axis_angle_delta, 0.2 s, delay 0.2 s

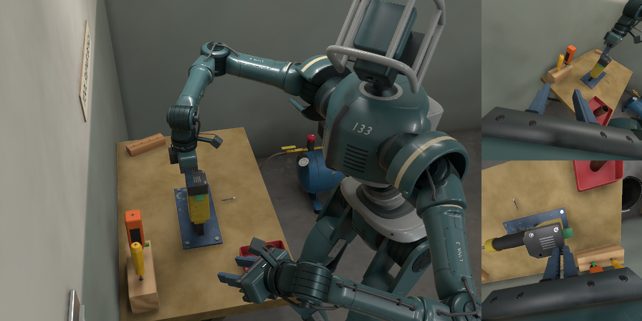R 452 -225 238, -2 0 -100, 26 97 -1, 7. L 517 187 333, 34 -80 -49, -92 -40 1, 44. Base. Camera 808 826 1147, -35 -71 -61, -89 45 -1

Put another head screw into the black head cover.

right position: 0.0 0.0 -0.5; gripper: 0.0
left position: 0.0 0.0 0.0
base: 0.0 0.0 0.0
